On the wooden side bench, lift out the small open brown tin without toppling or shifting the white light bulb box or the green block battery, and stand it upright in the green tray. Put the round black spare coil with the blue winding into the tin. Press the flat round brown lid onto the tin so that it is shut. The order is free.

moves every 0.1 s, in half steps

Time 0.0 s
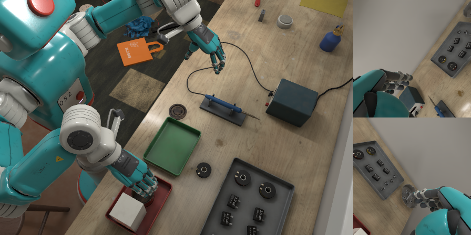C560 R486633290500600500589500454063t510492581i514569582m503570583r492570580l481569568e427625280 L518619350500600500411500546063t510508581i514431582m503430583r492430580l481431568e487613400

R497500500 L496500502
hold
Rr500493501l500499501
R496498502i501500500m501500500r500472496l501484505
Ri502500500r501460481l504464497
Rm501500500r502465465l505459479
Rm501500500r502483468l504473470
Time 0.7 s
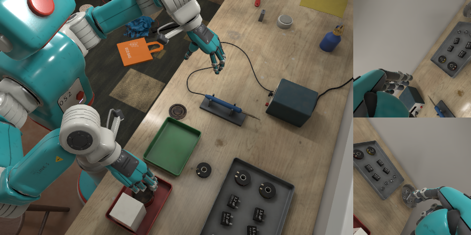C560 R486633290500600500589500454063t510492581i516569582m504570583r493530563l485534566e427625280 L518619350500600500411500546063t510508581i514431582m503430583r492430580l481431568e487613400

Rr501496481l501492475
Rl500500488
hold
Rr500500499l500500498
Lr500507501l500501501
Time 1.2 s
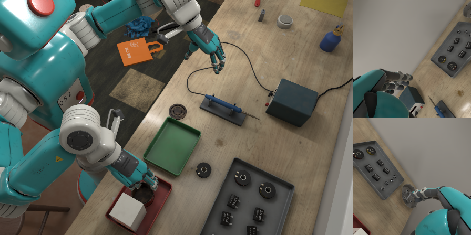C560 R486633290500600500589500454063t510492581i516569582m504570583r494526544l486526540e427625280 L518619350500600500411500546063t510508581i514431582m503430583r492430580l481431568e487613400

Li501500500m501500500r500528496l501516505
Li502500500r501542478l504536497
Lr502535465l505541479
Lm501500500r501517471l503527470
Lr500503485l501509475
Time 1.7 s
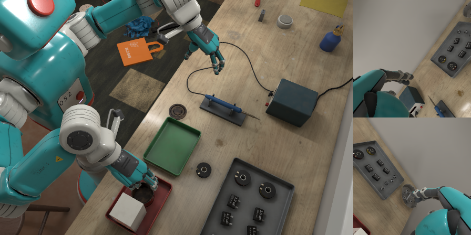C560 R486633290500600500589500454063t510492581i516569582m504570583r494526544l486526540e427625280 L518619350500600500411500546063t510508581i516431582m504430583r493474548l486475547e487613400

Lr500500496l500500489
hold
R498510506497500500500 L499510494500502500500r500500498l501500499
R498526510493500503500 L503524485500504500500l501500499
R497550515488500506500 L507546473500508500500
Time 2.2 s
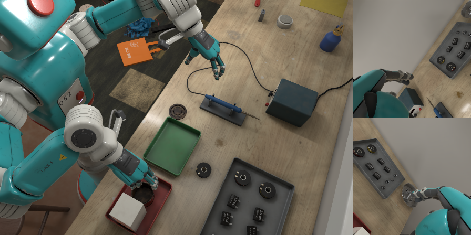C560 R486637291498600497589500454063t510492581i516569582m504570583r494526544l486526540e427626279 L519623347500600500412500548063t510508581i516431582m504430583r493474545l486475541e487614400

R496574519483500510500 L510568461500512500500r500500499l500500499
R494588525480500511500 L513584453498514499500
R493594527478500511500 L514590449498514499500
R493592527478498511500 L512590448500514500500r500500499
R494588525478498511500 L514590449500514500500
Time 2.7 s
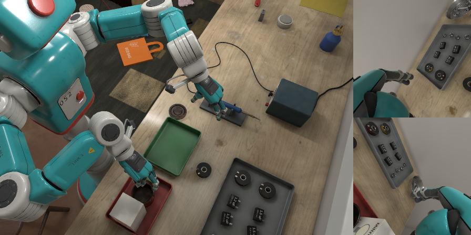C560 R485661297488597477589500454063t510492581i516569582m504570583r494526544l486526540e431634280 L524646334500600500419500559063t510508581i516431582m504430583r493474544l486475540e492625394

R495572521481500509500 L514590449500514500500
R496552517488500506500e519516511 L514590449498514499500e505538452
R496528509493500503500 L514588449498514499500
R497510505 L512582452498512499500
L508568461500510500500
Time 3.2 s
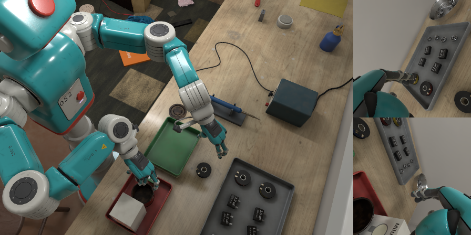C560 R484671299485594469589499454063t510492581i516569582m504570583r494526544l486526540e434638282 L528669320500600500427500568063t510508581i516431582m504430583r493474544l486475540e492636383

R497498500 L504548473500508500500
L502528487
hold
hold
hold
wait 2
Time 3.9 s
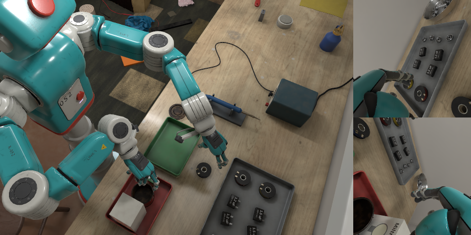C560 R484671299485594469589500454063t510492581i516569582m504570583r494526544l486526540e434638282 L529674317500600500429500570063t510508581i516431582m504430583r493474544l486475540e491640378

R496498502 L492496504
hold
L494498505
hold
hold
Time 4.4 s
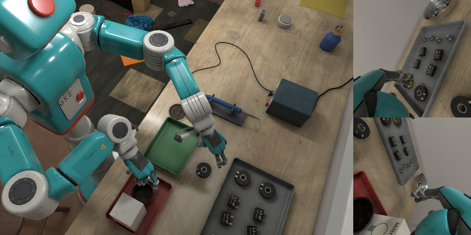C560 R484671299485594469589500454063t510492581i516569582m504570583r494526544l486526540e434638281 L529674317500600500429500570063t510508581i516431582m504430583r493474544l486475540e491640379

hold
R498506503e505524503 L496506502e497516493
R498522503e507560505 L496520502e497550490
R497538500e508586506 L496538502e496576488
R497546500e507596507 L498548503e496584488
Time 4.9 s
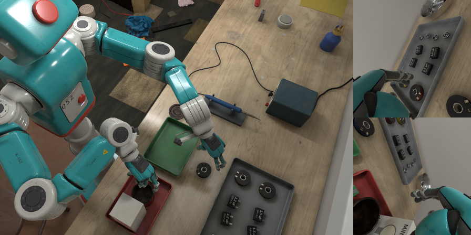C560 R484677299485594470589500454063t510492581i516569582m504570583r494526544l486526540e435649282 L529680317500600500429500570063t510508581i516431582m504430583r493474544l486475540e491649378

R499548502e508594510 L498548503e495580487
R498540503e508586513 L495538504e495570487
R496524502e509564511 L495524504e493554485
Re507530507 L495508504e493530485
Le495510489
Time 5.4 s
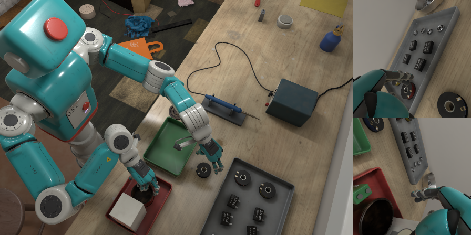C560 R484684299485594470589500454063t510492581i516569582m504570583r494526544l486526540e436668284 L529687317500600500429500570063t510508581i516431582m504430583r493474544l486475540e490665376

hold
hold
hold
R497500500495500504500
R497500498491500506500e506484499
R497500493484500508500e505472496
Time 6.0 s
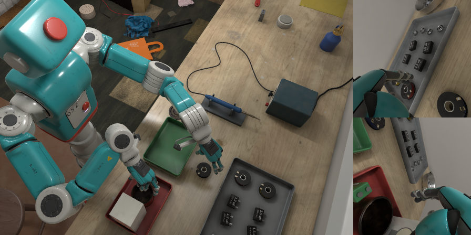C560 R484684299483593466589500454063t510492581i516569582m504570583r494526544l486526540e437666284 L529687317500600500429500570063t510508581i516431582m504430583r493474544l486475540e490665376

R497502490481502509500e507470497
R495502494484502508500e507476500
R495500497488500506500e504484498
hold
hold
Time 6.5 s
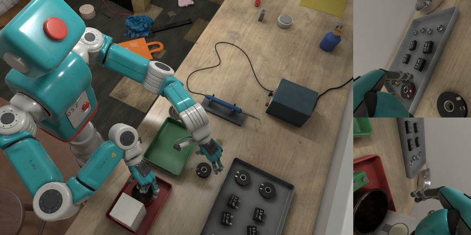C560 R483684297477587456589500454063t510492581i516569582m504570583r494526544l486526540e438661284 L529687317500600500429500570063t510508581i516431582m504430583r493474544l486475540e490666376

hold
hold
R497520505e498502499
R494542505e499506502
R494550505e497510500
